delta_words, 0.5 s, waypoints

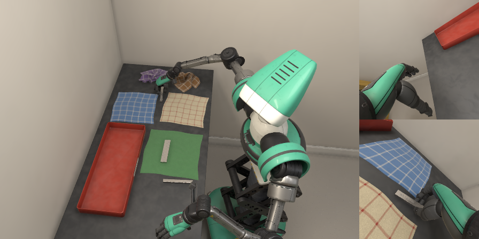R -115 1364 1486, 0 100 -1, -100 0 4, 10, tips 15 38 125, 24 63 125, 6 63 125, -10 42 57, -22 41 52. L -25 1196 510, 0 100 0, 99 0 15, 96, tips 15 12 123, 21 -106 124, 4 -106 125, -13 -107 122, -28 -104 102. Base. Camera 2229, 0 74 68, 100 0 0

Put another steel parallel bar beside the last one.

R right 1 up 17 tipaway 0 close 10t503529486i497485494m500489495r500500500l500500500 L right 1 near 1 B500500500
